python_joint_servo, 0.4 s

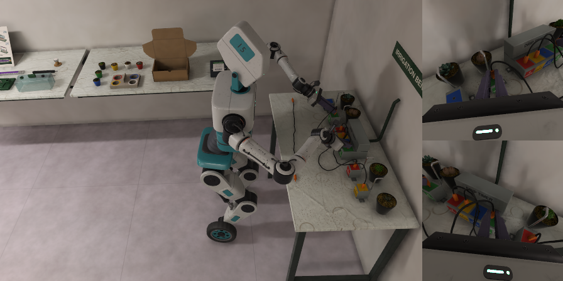R joints 82 43 -86 103 -129 46 43, 636 -87 94, 69 39 -61, 50 -87 0, 12. L joints 97 58 -108 120 -151 47 77, 598 190 93, 82 -21 -53, -25 -97 0, 12. Torso joints 280. Base. Camera 171 -1424 1426, -13 70 -71, 99 13 -6
right.servo_j([1.437, 0.747, -1.504, 1.789, -2.250, 0.808, 0.758])
right.gripper.move(0.012)
left.servo_j([1.687, 1.005, -1.893, 2.087, -2.636, 0.824, 1.343])
left.gripper.move(0.012)
torso.move(0.280)
base.move(0.000, 0.000, 0.000)

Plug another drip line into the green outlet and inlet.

right.servo_j([1.410, 0.732, -1.517, 1.760, -2.248, 0.800, 0.743])
right.gripper.move(0.000)
left.servo_j([1.651, 0.988, -1.901, 2.059, -2.635, 0.815, 1.339])
left.gripper.move(0.000)
